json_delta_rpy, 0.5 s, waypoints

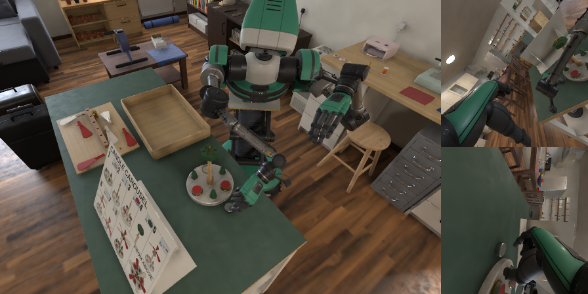R 664 -109 53, -15 -70 -70, 98 -20 -2, 32, tips 15 14 124, 16 79 125, 6 44 74, -10 40 66, -22 39 59. L 557 149 309, 42 -6 -90, -65 67 -35, 96, tips 15 12 123, 21 -106 124, 4 -106 125, -13 -107 122, -28 -104 102. Base. Camera 1109 -154 834, -67 -2 -74, -5 100 2

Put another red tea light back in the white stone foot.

{"right": {"position": {"x": 14.1, "y": 1.5, "z": -15.6}, "rotation": {"roll": -2.7, "pitch": 0.0, "yaw": 0.5}, "thumb": {"thumb_x": 0.1, "thumb_y": 0.0, "thumb_z": 0.0}, "index": {"index_x": 0.0, "index_y": 0.2, "index_z": 0.0}, "middle": {"middle_x": 0.0, "middle_y": 0.0, "middle_z": 0.1}, "ring": {"ring_x": -0.3, "ring_y": -0.1, "ring_z": -0.3}, "little": {"little_x": 0.2, "little_y": 0.0, "little_z": 0.0}}, "left": {"position": {"x": -0.3, "y": -0.5, "z": 0.3}, "index": {"index_x": 0.0, "index_y": 0.1, "index_z": 0.0}, "middle": {"middle_x": 0.0, "middle_y": 0.1, "middle_z": 0.0}}, "base": {"forward": -0.1, "left": 0.0, "turn_left": 0.0}}
